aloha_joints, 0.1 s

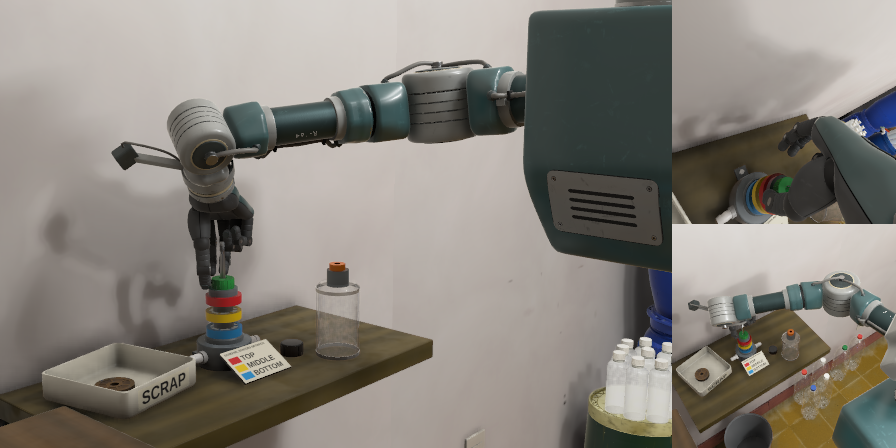R joints 85 -3 -94 65 -126 102 -64, 615 94 122, 0 0 -100, 65 -76 0, 51, tips 17 17 124, 23 83 125, 6 83 124, -10 40 63, -21 39 57. Torso joints 732. Base. Camera -334 798 412, 70 -69 -19, -70 -71 0
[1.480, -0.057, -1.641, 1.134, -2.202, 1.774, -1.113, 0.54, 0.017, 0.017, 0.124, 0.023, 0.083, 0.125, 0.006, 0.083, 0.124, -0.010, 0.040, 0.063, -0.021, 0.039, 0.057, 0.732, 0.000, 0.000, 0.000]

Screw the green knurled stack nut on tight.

[1.481, -0.043, -1.658, 1.224, -2.210, 1.822, -1.046, 0.49, 0.015, 0.014, 0.124, 0.024, 0.083, 0.125, 0.006, 0.083, 0.125, -0.010, 0.040, 0.062, -0.020, 0.039, 0.057, 0.732, 0.000, 0.000, 0.001]
